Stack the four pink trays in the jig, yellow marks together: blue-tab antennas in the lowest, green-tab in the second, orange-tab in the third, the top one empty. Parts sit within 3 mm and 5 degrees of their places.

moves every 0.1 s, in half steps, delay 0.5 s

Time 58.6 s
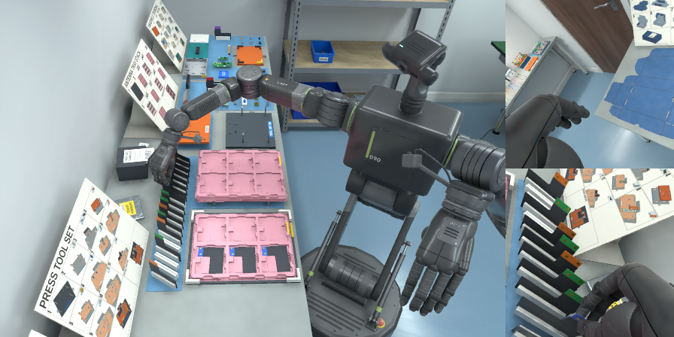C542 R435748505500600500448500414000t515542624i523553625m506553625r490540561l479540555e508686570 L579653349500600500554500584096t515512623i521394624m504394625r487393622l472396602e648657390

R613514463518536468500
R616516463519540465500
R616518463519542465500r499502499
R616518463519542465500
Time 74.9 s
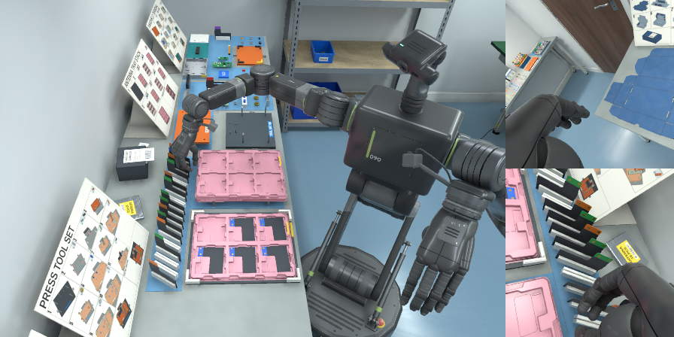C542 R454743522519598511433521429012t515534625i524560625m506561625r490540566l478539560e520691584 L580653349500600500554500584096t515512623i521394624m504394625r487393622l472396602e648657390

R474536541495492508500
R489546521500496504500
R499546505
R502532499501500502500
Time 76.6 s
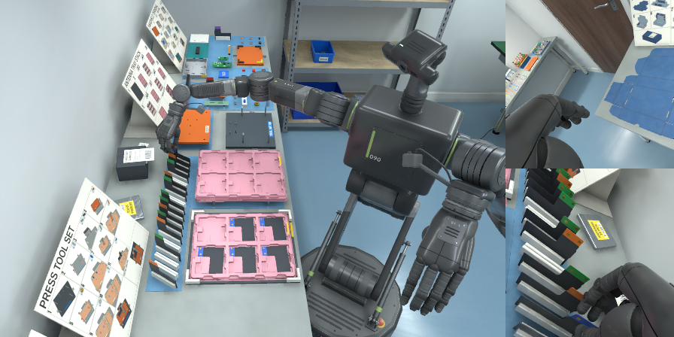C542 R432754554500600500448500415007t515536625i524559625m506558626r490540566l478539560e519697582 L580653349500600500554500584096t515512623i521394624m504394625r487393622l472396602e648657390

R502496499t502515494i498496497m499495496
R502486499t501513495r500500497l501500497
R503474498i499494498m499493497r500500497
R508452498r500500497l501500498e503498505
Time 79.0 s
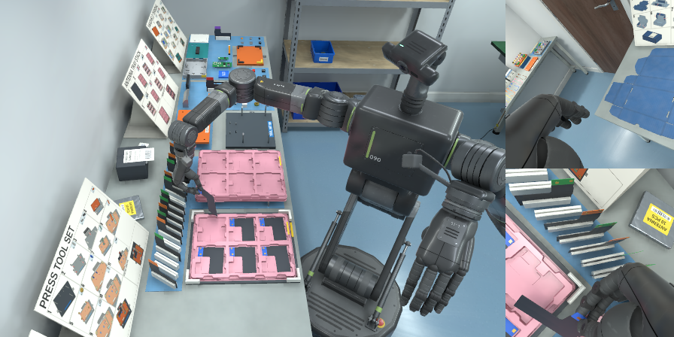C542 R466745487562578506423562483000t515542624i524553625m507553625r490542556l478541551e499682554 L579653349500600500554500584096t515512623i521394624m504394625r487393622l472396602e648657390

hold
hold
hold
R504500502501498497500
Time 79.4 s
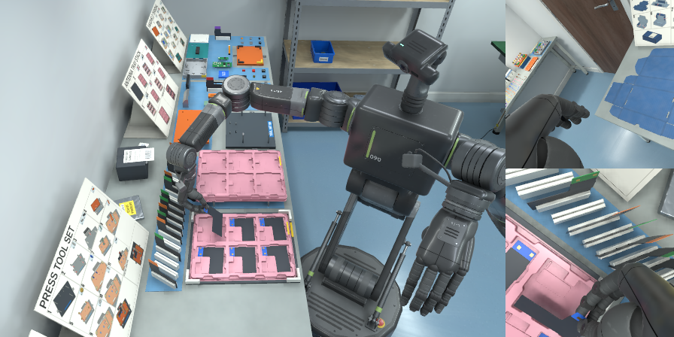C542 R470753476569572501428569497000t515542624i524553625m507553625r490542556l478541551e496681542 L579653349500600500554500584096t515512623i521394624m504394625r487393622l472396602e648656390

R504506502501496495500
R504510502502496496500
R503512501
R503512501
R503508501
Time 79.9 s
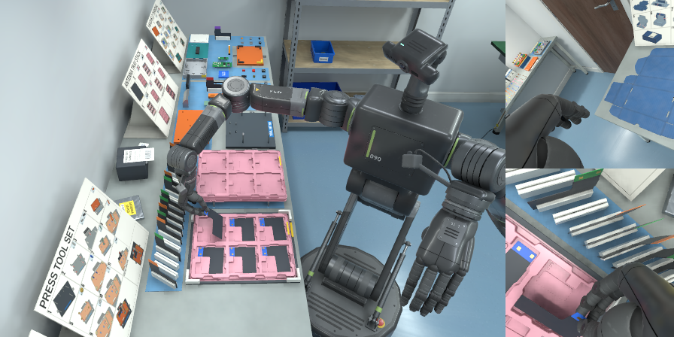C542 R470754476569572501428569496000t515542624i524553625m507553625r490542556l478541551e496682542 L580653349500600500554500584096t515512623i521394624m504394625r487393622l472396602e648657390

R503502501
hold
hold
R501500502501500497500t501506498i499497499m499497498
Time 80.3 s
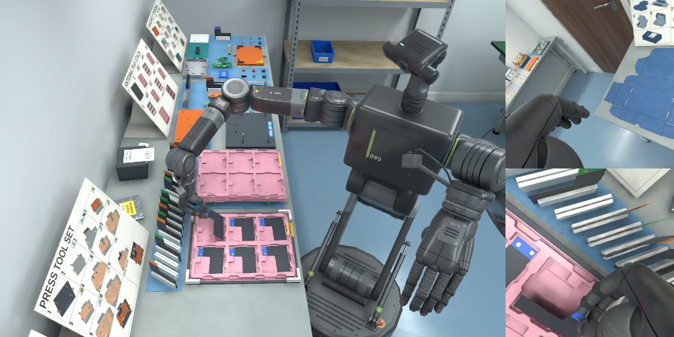C542 R471757476571570504430571496000t515542624i524553625m507553625r490542556l478541551e495682540 L579653349500600500554500584096t515512623i521394624m504394625r487393622l472396602e648657390

R500502500500500496500t500501500i500499500m500499500
R500502500500500493500t500499500i500501500m500501500
R498502501500498496500t500498500i500502500m500502500
R495508499499486505500t500498500i500503500m500502500
R492516498499474517500t500498500i500503500m500503500
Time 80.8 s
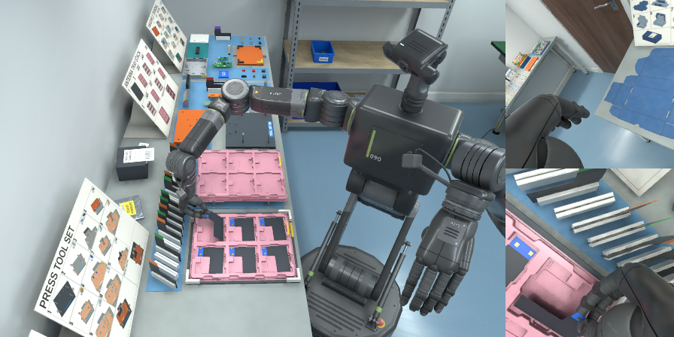C542 R471758476571570504430571496000t515542624i524553625m507553625r490542556l478541551e495683540 L579653349500600500554500584096t515512623i521394624m504394625r487393622l472396602e648657390

R495520499497468525500t500494500i500505500m500505500r500500503l500500502
R491516501493468527500i500503500r500499504l500499503
R471500501491476528500r500497505l501498506
R452484501492484530500i500501500r500499506l500499503
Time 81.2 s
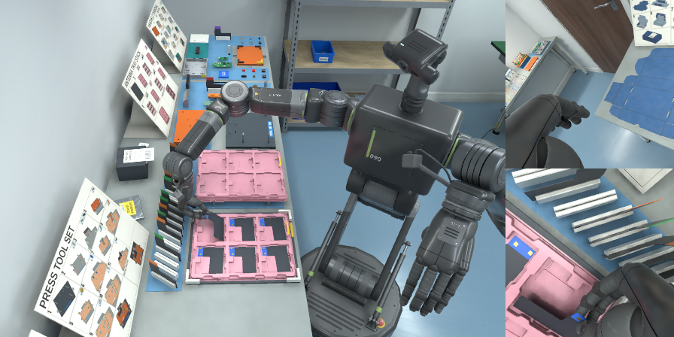C542 R470759476574567504433574495000t515540624i524555625m507555625r490542556l478541551e495684537 L579653349500600500554500584096t515512623i521394624m504394625r487393622l472396602e648657390

R465474500495490526500
R488468500499490522500r500501503l500500502
R501452502500486528500r500500502
R506438506501482537500
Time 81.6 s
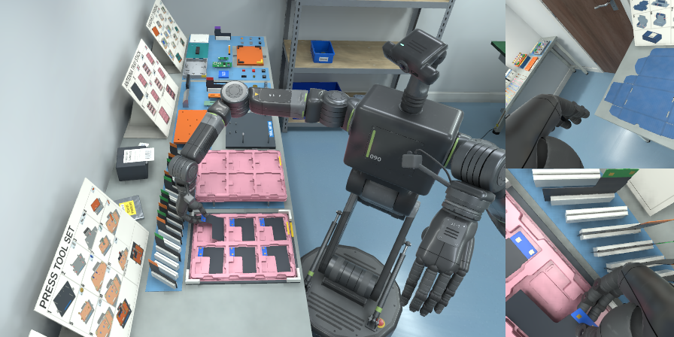C542 R467764476560578517425562478009t515535624i524559625m506559625r490542558l478541552e495684538 L580653349500600500554500584096t515512623i521394624m504394625r487393622l472396602e648657390

R514432515502480543500r500500501l500500502
R518436522503482540500r500500501
R515452521502486531500
R511470514502490520500l501500501
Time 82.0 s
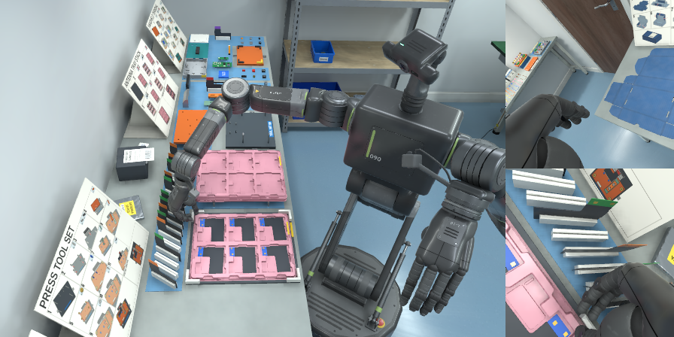C542 R459760476542589519417546468011t515534624i524560625m506560625r490541564l478540556e496683542 L579653349500600500554500584096t515512623i521394624m504394625r487393622l472396602e648657390

R506486506501496509500
hold
R503498501
hold
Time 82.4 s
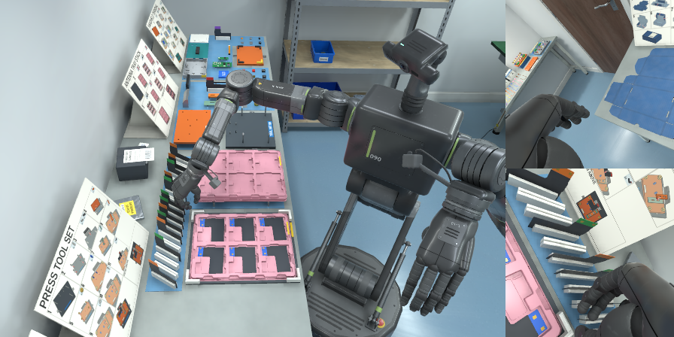C542 R460747479512596524412522457011t515534624i524560625m506560625r490540566l478540559e499681553 L580653349500600500554500584096t515512623i521394624m504394625r487393622l472396602e648657390

hold
hold
hold
R504498502
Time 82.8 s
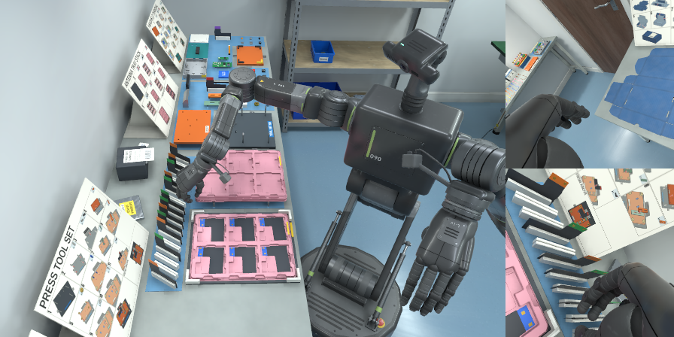C542 R461744481502597525413514453011t515534624i524560625m506560625r490540566l479540560e500682557 L579653349500600500554500584096t515512623i521394624m504394625r487393622l472396602e648657390

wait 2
R503496501
hold
Rt500498500i500502501
Rt500489502i499513503m499493494
Rt499473503i496529503m499482476
Rt500465501i493538499m499483459
Rt500465496i494532495m501492459
Ri495518495m501499476
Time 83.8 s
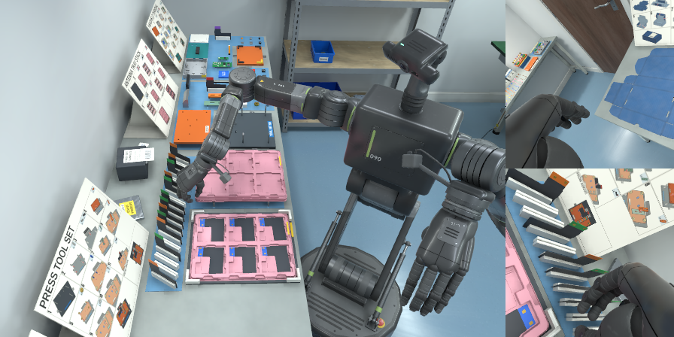C542 R461744481503597525413514453012t515534624i524560625m506560625r490540566l479540560e501682557 L580653349500600500554500584096t515512623i521394624m504394625r487393622l472396602e648657390

Ri497508497m501500491
Rm500501495
hold
Rm500501498
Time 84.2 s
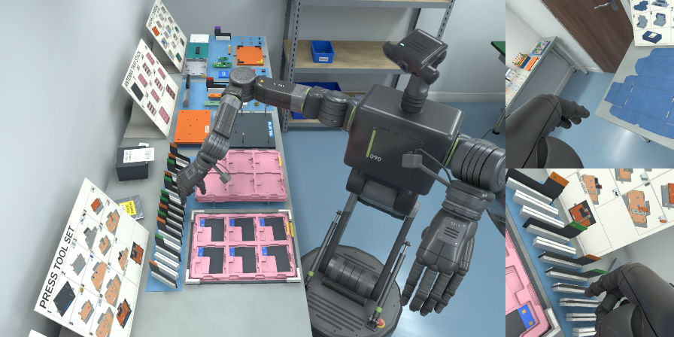C542 R461744481503597525413514453048t515505627i519594628m505542593r490540566l479540560e501682557 L580653349500600500554500584096t515512623i521394624m504394625r487393622l472396602e648657390

hold
Rt500508502i499498501
R509498507500496500500t500514502i499492501
R515500517498490501500t501516499i500488500
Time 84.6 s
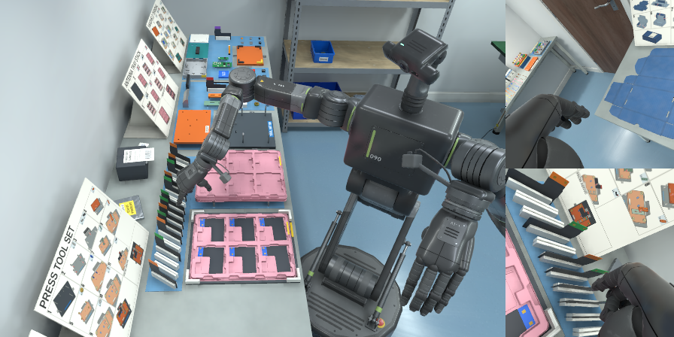C542 R461744481503597525413514453069t515488623i515602625m506543575r490540566l479540560e501682557 L580653349500600500554500584096t515512623i521394624m504394625r487393622l472396602e648657390

R526502531495482499500t500513495i500489497
R535504547493474497500t500511488i500491492e537520569
R542506554493468497500t501511484i501489484e550528580 Le498502501
R543506556492466498500t501510487i501489485
R544504553491468496500t501512493i501490490
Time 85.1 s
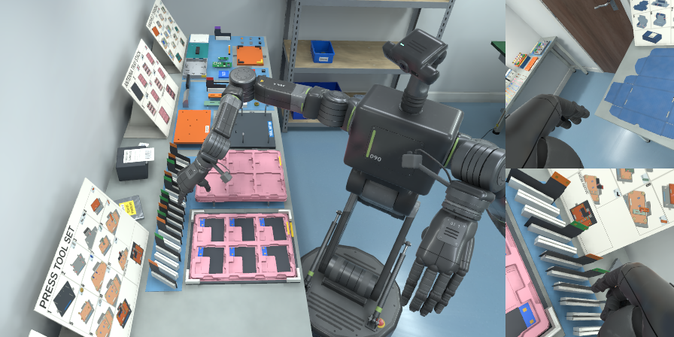C542 R462744482502597525414514452057t515498624i515597626m506543575r490540566l479540560e501682558 L579653349500600500554500584096t515512623i521394624m504394625r487393622l472396602e648657390

R544508558492468495500t501510498i501490497
R543506556491466496500t501505499i501494499e571526565
R542506554491466496500i501495500
R542506554492468498500i501496500
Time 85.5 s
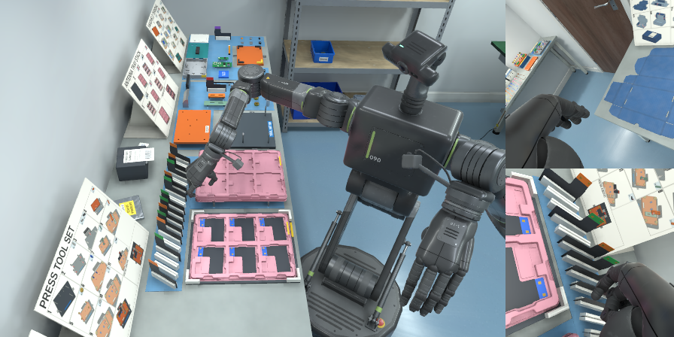C542 R469745492499598520425513435033t516514611i516580614m506543575r490540566l479540560e508686571 L580653349500600500554500584096t515512623i521394624m504394625r487393622l472396602e648657390

R543508556493468497500i500497500e572516546
R543506556492466495500t500503500
R541506553491466496500
R540508555492468498500t500502500i501497499m500500499r500500499l500500499
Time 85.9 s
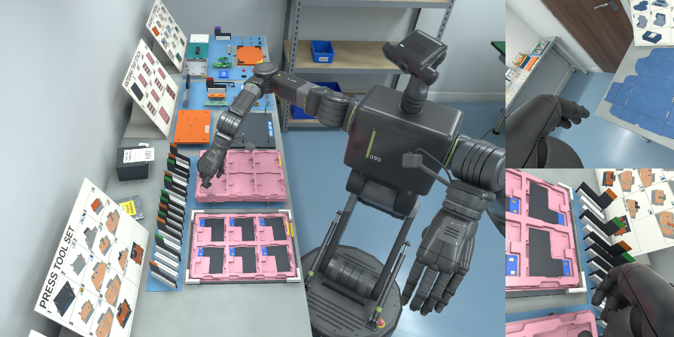C542 R478747503497599513444509418018t517524607i517570608m506543575r490540566l479540560e523691587 L580653349500600500554500584096t515512623i521394624m504394625r487393622l472396602e648657390

R540508555493466497500i500499500r500500499l500499500e563520523
R539508554493466497500i500498500e553522515
R541510553492468495500t500501500i500501500r500500501e548520511
R534516545495472496500i500501500m500500501r500500501
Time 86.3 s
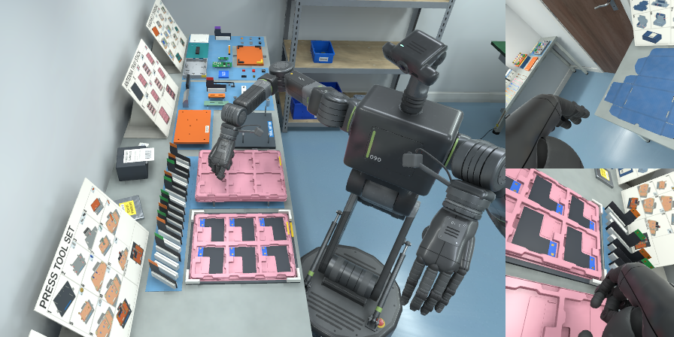C542 R487749515497600506466505406016t517525606i517567608m506543575r490540566l479540560e538694597 L580653349500600500554500584096t515512623i521394624m504394625r487393622l472396602e648657390

R524522532496478498500
R516524519497488499500
R507520508499494498500
R503512501502498499500
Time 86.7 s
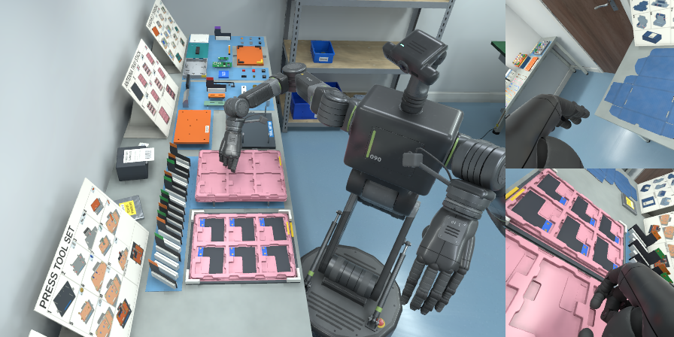C542 R495751527498600499490499400013t517526606i517565608m506543574r490540566l479539559e552698602 L580653350500600500554500584096t515512623i521394624m504394625r487393622l472396602e648657390

hold
hold
hold
hold
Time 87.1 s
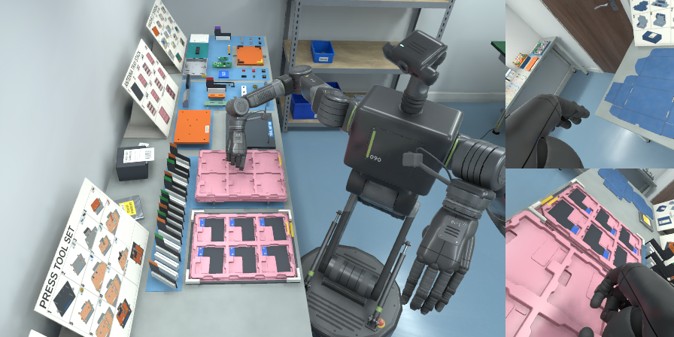C542 R500756533499600496503496400013t517527606i518567608m506543575r490540566l479539560e559701603 L580653350500600500554500584096t515512623i521394624m504394625r487393622l472396602e648657390

hold
R498498497
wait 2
R501498497
hold
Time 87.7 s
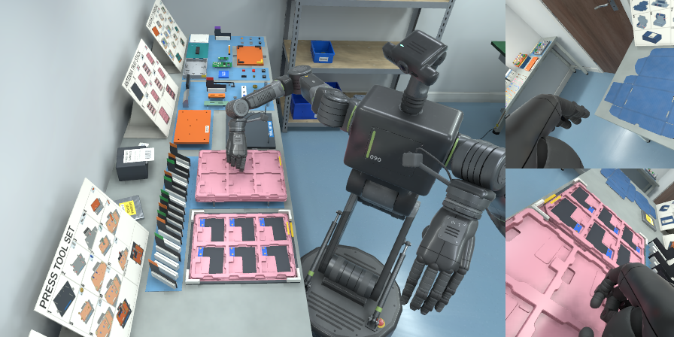C542 R500757533500600497504497400013t517527606i518567608m506543575r490540566l479539560e558701603 L580653350500600500554500584096t515512623i521394624m504394625r487393622l472396602e648657390

R501500497
R502510499e498494501
R502522499e491484501
R502530499e490490499
R502534499
R500526500
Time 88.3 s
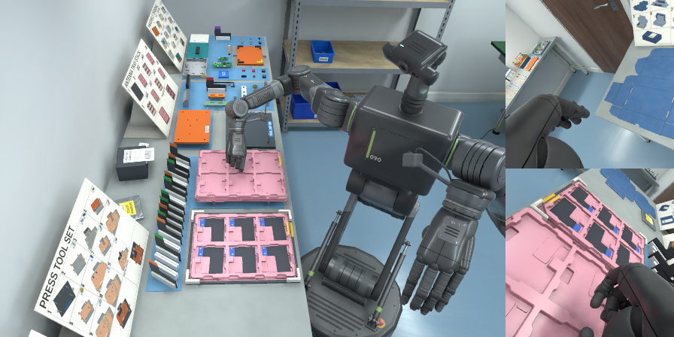C542 R500757533500600497504497400013t517527606i518567608m506543575r490540566l479539560e558701603 L580653350500600500554500584096t515512623i521394624m504394625r487393622l472396602e648657390

R500514500
R501504497
hold
Rt500500501
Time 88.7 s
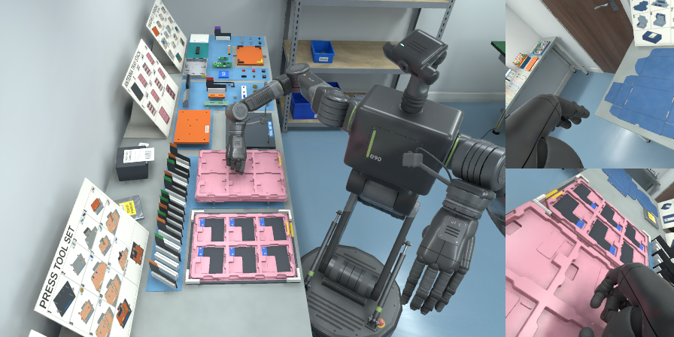C542 R500762533500600497504497400013t517527606i518567608m506543575r490540566l479539560e556699603 L580653350500600500554500584096t515512623i521394624m504394625r487393622l472396602e648657390

hold
Rt500502501i500498500
Rt500504501i500495501
Ri500495500
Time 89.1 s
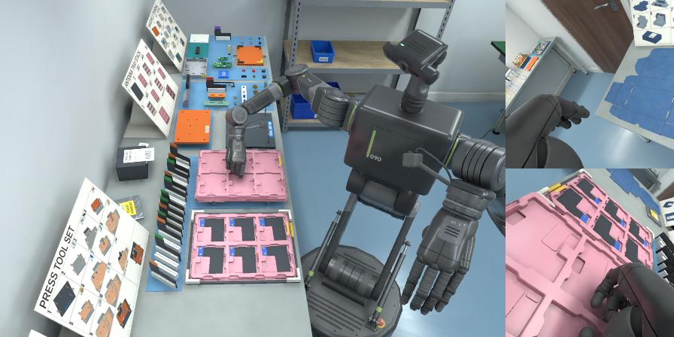C542 R500765533500600497504497400013t517527606i518567608m506543575r490540566l479539560e556700602 L580653350500600500554500584096t515512623i521394624m504394625r487393622l472396602e648657390

Rt500504500i500495500
Ri501495500
hold
R502502499t501502500i500501500
Rt501500500i500499500m500500499r500500499
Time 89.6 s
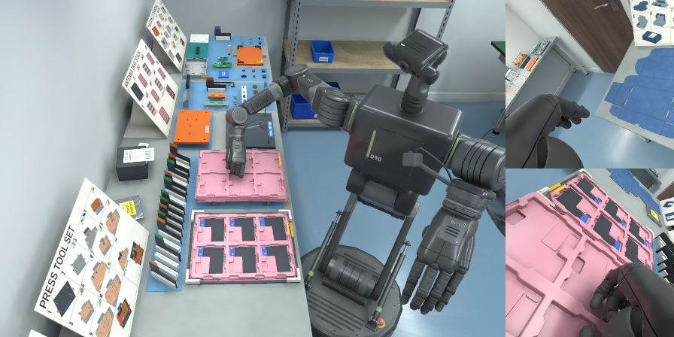C542 R500765533500600497504497400009t517529606i518564608m506543575r490540566l479539560e556700602 L580653350500600500554500584096t515512623i521394624m504394625r487393622l472396602e648657390

Rt500502499i500497498m500500497r500500497l500501498
Rt501503499i501494498l501500497
Rm500500497r500500497l501501497
Rt501504499i501493498m500500497r500500497l501501497
Rm500500497r500500497
Rm500500497r500500497l500500498
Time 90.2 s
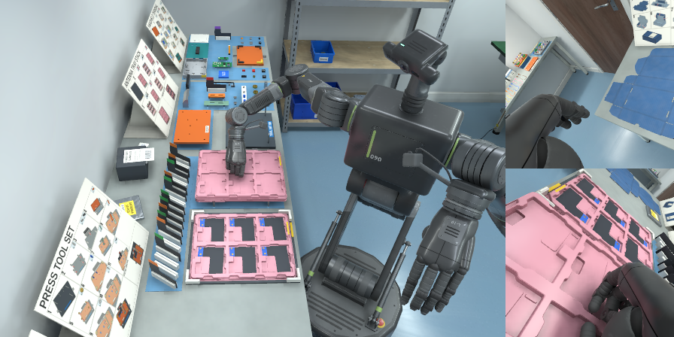C542 R500766533500600497504497400004t517533606i518561607m506543574r490540566l479539560e556700602 L580653350500600500554500584096t515512623i521394624m504394625r487393622l472396602e648657390

R502500499t500505498m500500497r500500497l500500498
R502498499
R502496499m500500497r500501497l500501498
R502492499
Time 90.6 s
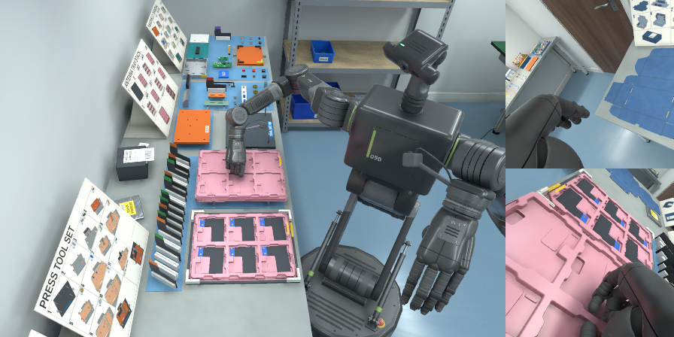C542 R500766533500600496504497400004t518533606i518560607m506543571r490540563l479540556e556700602 L580653350500600500554500584096t515512623i521394624m504394625r487393622l472396602e648657390

R502484499502500499500m500500497l500501498
R502468492502498496500
R501456483502498496500m500501498r499501499l500501499
R502458457502500496500
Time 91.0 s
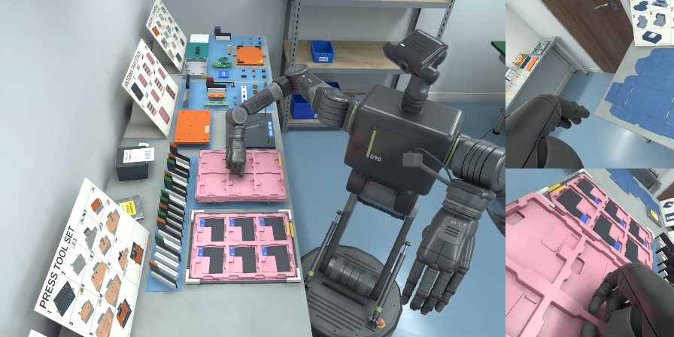C542 R500765533500600497504497400004t517533606i518560608m506544567r490540559l479540554e556700602 L580653350500600500554500584096t515512623i521394624m504394625r487393622l472396602e648657390

R504468425
R505482399m500501500r500502499e432494476
R505492383
R506496378500498500500
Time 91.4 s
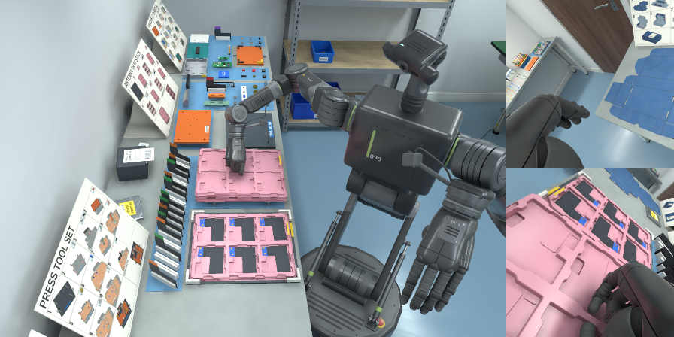C542 R500762533501600497504497400004t517533606i518559608m506544564r490541557l478541551e555698602 L580653350500600500554500584096t515512623i521394624m504394625r487393622l472396602e648657390

R506496378
R506498378
R508498374
R507498375
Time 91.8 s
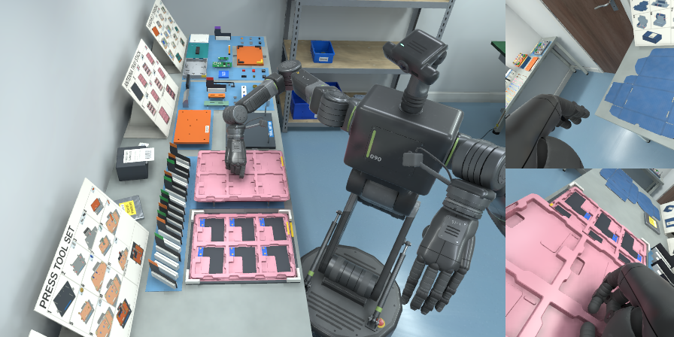C542 R500756519503600499504499400004t517533607i518559608m506545563r490542556l478542551e545695600 L580653350500600500554500584096t515512623i521394624m504394625r487393622l472396602e648657390

R507498375
R506502385
R506508394e440474392
R504524421
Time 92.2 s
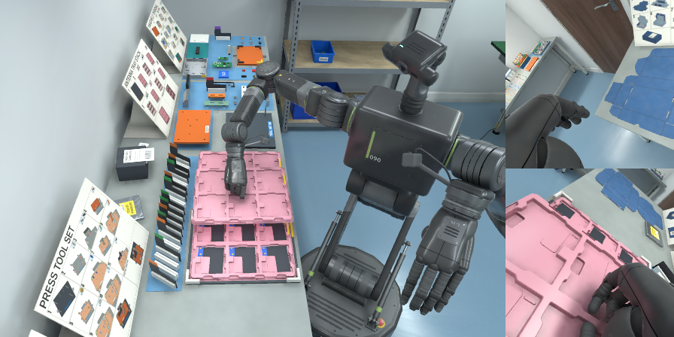C542 R501755492504600499505499400005t517533607i518559608m506545563r490543556l478542551e523690587 L580653349500600500554500584096t515512623i521394624m504394625r487393622l472396602e647657390

R502540452
R501542483
R500532496
R499516503
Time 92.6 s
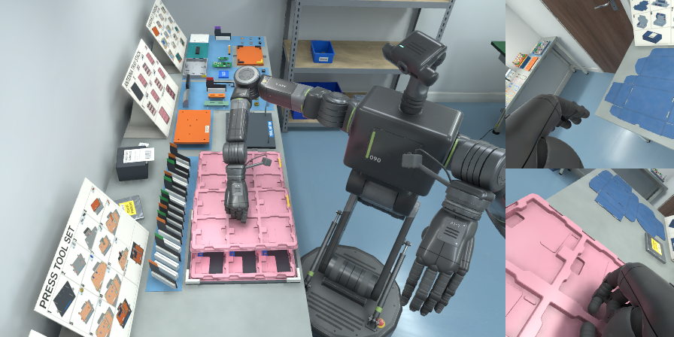C542 R502756466504600499506499400005t517533607i518559608m506545563r490543556l478542551e504685564 L580653349500600500554500584096t515512623i521394624m504394625r487393622l472396602e648657390

R501504502
hold
hold
hold
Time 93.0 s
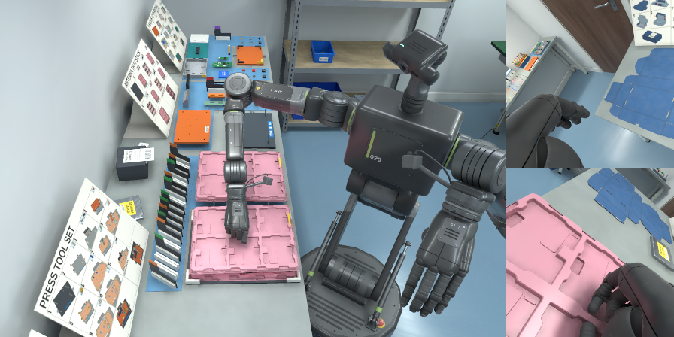C542 R503763454504600499506499400005t517533607i518559608m506545563r490543556l478542551e498683549 L580653349500600500554500584096t515512623i521394624m504394625r487393622l472396602e648657390

hold
hold
R504496502
hold
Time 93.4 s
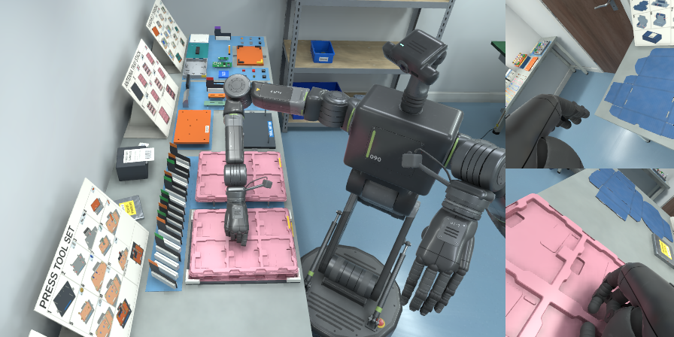C542 R503766454503600499505499400005t517533607i518559608m506545563r490543556l478542551e497683548 L580653349500600500554500584096t515512623i521394624m504394625r487393622l472396602e648657390

hold
hold
R501502502502502499500
R501508502503502501500
R501512502
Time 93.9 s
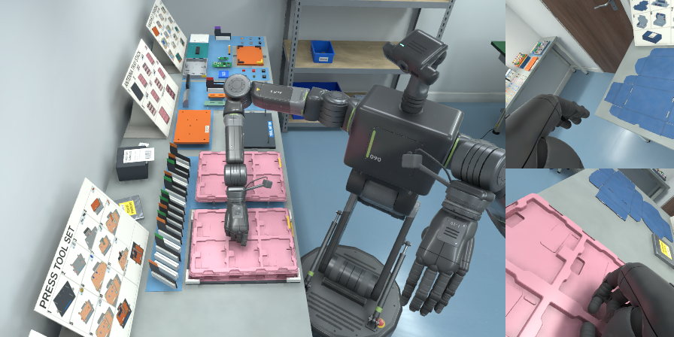C542 R503766454503600499505499400005t517533607i518559608m506545563r490543556l478542551e497683548 L579653349500600500554500584096t515512623i521394624m504394625r487393622l472396602e648657390

R503514501
R503514501
R503512501
R501510502
R503506501
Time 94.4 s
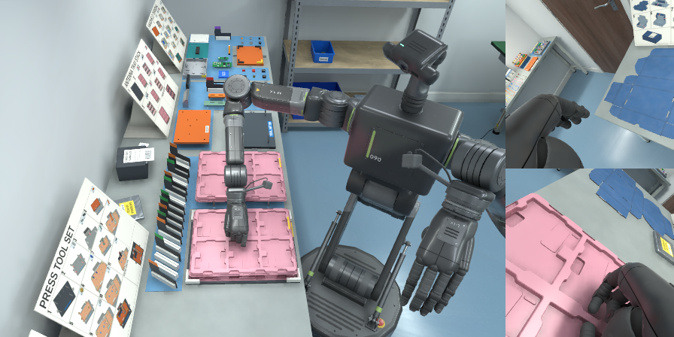C542 R503767454503600500504500400005t517533607i518559608m506545563r490543556l478542551e497684548 L579653349500600500554500584096t515512623i521394624m504394625r487393622l472396602e648657390

R503502501
R503500501
hold
hold
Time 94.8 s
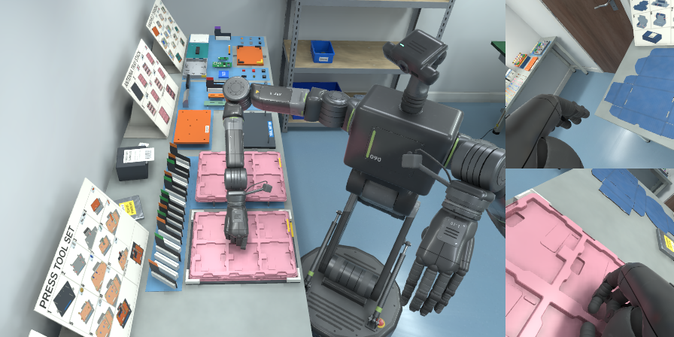C542 R503771454503600500504500400005t517533607i518559608m506545563r490543556l478542551e497684546 L579653349500600500554500584096t515512623i521394624m504394625r487393622l472396602e648657390

Rt500503498i501497498
Rt500500501i500499500
Rt500499500i500501500
Rt500498500i500502500
Rt500497500i500503500
Rt500496500i499504500
Rt500495500i499507500m500499504r500498504l501498502
Ri499507500m500500506r500499503l500499503
Ri499506500m500500506r500498507l501498506
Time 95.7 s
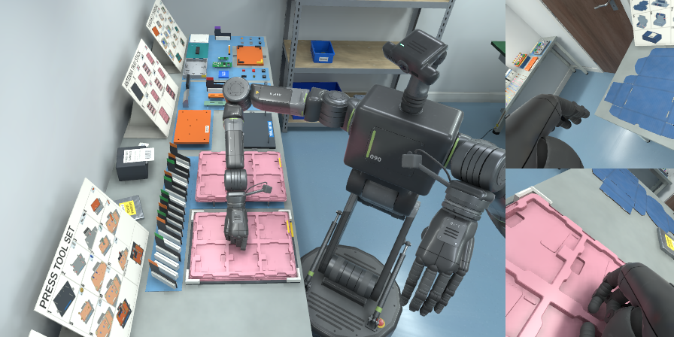C542 R502772454503600500504500400005t517532607i518560608m506545563r490543556l478542551e497685546 L579653349500600500554500584096t515512623i521394624m504394625r487393622l472396602e648657390

Rm500500506r500500504l500499504
R503490501t500501500i500501500m500499506r500498507l501499505
R503478501t500503500i500498500m500499504r500499504
R502458499t500505499i501495499m500499500r500499500l501500500
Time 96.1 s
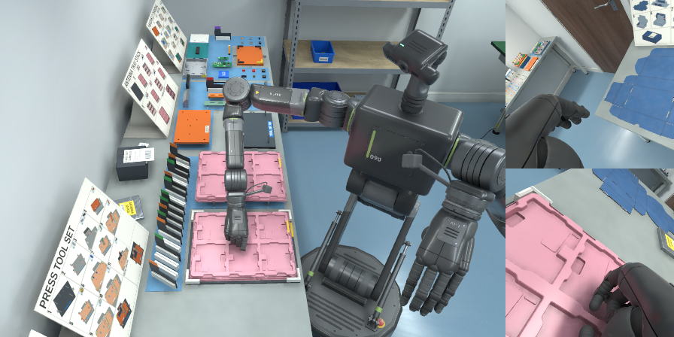C542 R503772455503600500504500400011t517528606i518564607m506545564r490543556l478542551e497685546 L580653349500600500554500584096t515512623i521394624m504394625r487393622l472396602e648657390

R502438499t500506498i501493498m500500497r500500497l500500497
R503434501t500499500i500500501m500500501r500500501l500500501
R503450501r500500502l500500502
R502470499m500500502l500500502
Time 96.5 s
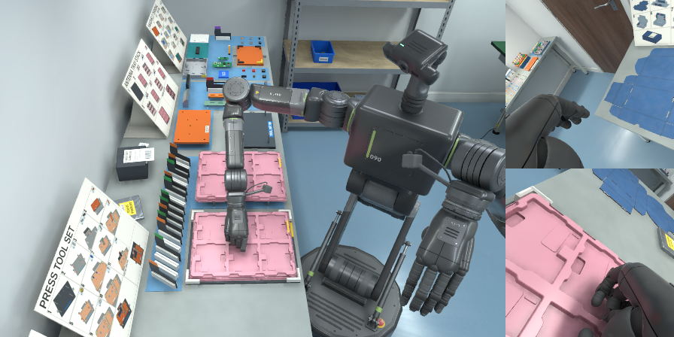C542 R503771455503600500504500400016t517526606i517569607m506544572r490541563l479539557e497685546 L579653349500600500554500584096t515512623i521394624m504394625r487393622l472396602e648657390

R502486499i500501500m500500501l500500501
hold
hold
hold
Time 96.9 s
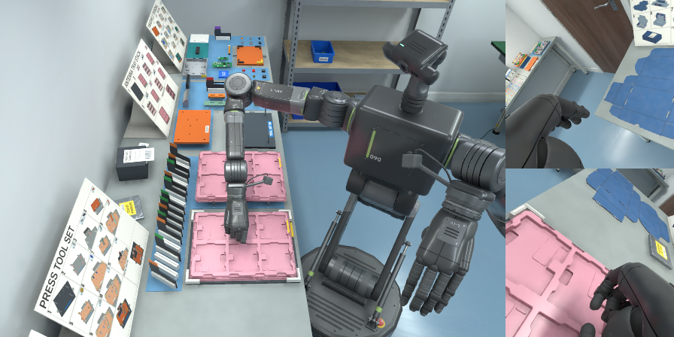C542 R502761455503600500504500400007t517531605i518564606m506544572r490540563l479539557e498683551 L580653349500600500554500584096t515512623i521394624m504394625r487393622l472396602e648657390

Rt500499501i500501502
Rt501493509i499509511m499501512
Rt501483516i500524517m498513533
Rt498468516i504533514m499544548
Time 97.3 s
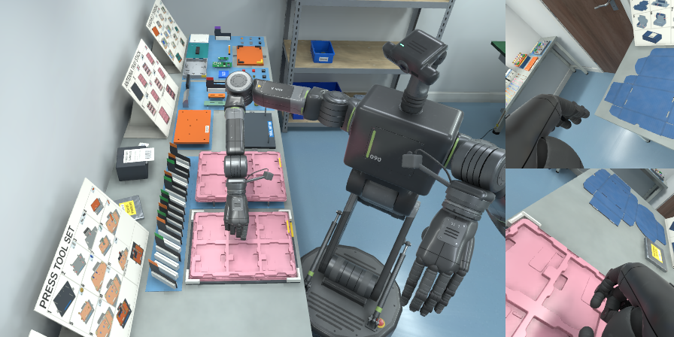C542 R502757454503600500504500400013t517528606i517567608m506544574r490540566l479539559e498683552 L579653349500600500554500584096t515512623i521394624m504394625r487393622l472396602e648657390

Rt497469509i506526506m501558538
Rt499478502m502551518
Rt499490498i503504499m501522502
Rt499496499i502503499m500509499
hold
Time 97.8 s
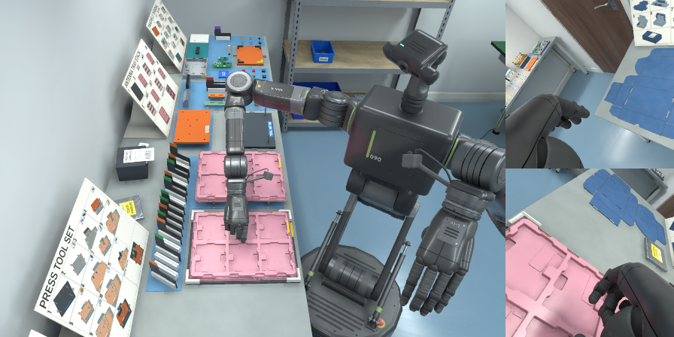C542 R502757454503600500504500400034t518517618i517583623m505548597r490540566l479539559e498683552 L580653349500600500554500584096t515512623i521394624m504394625r487393622l472396602e648657390

hold
hold
R503484501500502500500t500507501i500494501m500496500
R503468501500506500500t500511501i500488501m500491500
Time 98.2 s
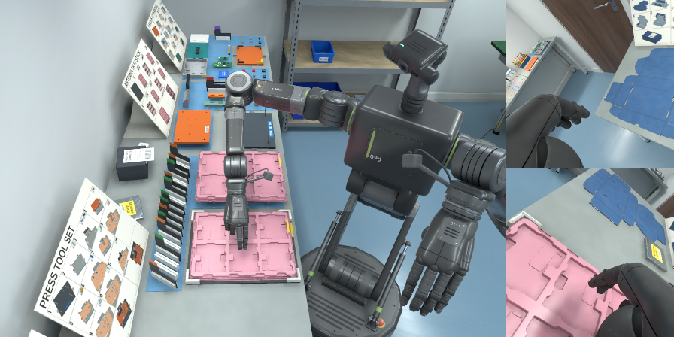C542 R502757454503600500504500400096t516489623i523603625m506603625r490540566l479539559e498683552 L580653349500600500554500584096t515512623i521394624m504394625r487393622l472396602e648657390

R500448500500508500500t500512501i500485501m500487500
R496436500501510502500t500513500i500488500m500487500
R483444499501510502500t500513500i500488500m500487500
R470460497500512500500t500513500i500488500m500488500
